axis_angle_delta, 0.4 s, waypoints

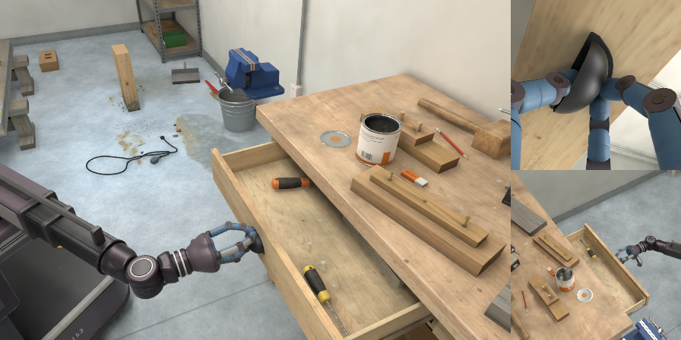R 219 -790 730, 81 -59 7, -5 4 100, 11, tips 0 -21 145, 6 8 146, -6 8 146. Camera -313 -1101 1406, 69 39 -61, 49 -87 0

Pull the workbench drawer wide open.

position: -7.7 5.7 -0.1; rotation: 0.52 0.85 -0.11 0.4; gripper: 1.7; thumb: 0.0 2.0 -1.0; index: -2.7 -2.0 -2.3; middle: 2.7 -2.0 -2.3
